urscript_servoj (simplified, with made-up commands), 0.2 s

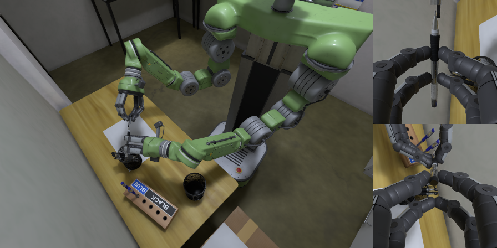R joints 30 -7 85 69 94 -133 58, 562 -276 270, 71 39 -59, 70 -33 63, 5, tips 18 -11 146, 18 10 146, -18 5 146, -18 -6 145. L joints -22 11 67 38 76 -72 7, 623 -220 227, 33 -91 -24, -63 -2 -78, 5, tips 19 10 146, 18 -11 146, -18 -10 146, -18 10 146. Torso joints 517. Base. Camera 732 172 805, -43 -39 -82, -63 78 -4
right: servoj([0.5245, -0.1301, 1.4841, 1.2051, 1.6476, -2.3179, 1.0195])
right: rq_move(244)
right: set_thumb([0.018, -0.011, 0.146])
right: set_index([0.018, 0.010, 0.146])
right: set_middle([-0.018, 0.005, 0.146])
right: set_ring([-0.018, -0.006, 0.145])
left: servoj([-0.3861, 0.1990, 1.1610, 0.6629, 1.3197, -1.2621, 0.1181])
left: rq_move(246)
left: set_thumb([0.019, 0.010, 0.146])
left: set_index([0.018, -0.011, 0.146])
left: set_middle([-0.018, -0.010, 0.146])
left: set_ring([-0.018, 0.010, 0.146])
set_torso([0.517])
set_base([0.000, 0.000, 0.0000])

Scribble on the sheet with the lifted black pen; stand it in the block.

right: servoj([0.4961, -0.1197, 1.4470, 1.2170, 1.5967, -2.2808, 0.9930])
right: rq_move(255)
right: set_thumb([0.018, -0.006, 0.144])
right: set_index([0.019, 0.001, 0.143])
right: set_middle([-0.018, 0.000, 0.144])
right: set_ring([-0.018, -0.001, 0.143])
left: rq_move(255)
left: set_thumb([0.019, -0.003, 0.140])
left: set_index([0.018, 0.010, 0.136])
left: set_middle([-0.018, 0.010, 0.136])
left: set_ring([-0.018, -0.011, 0.135])
set_base([0.000, 0.000, -0.0004])
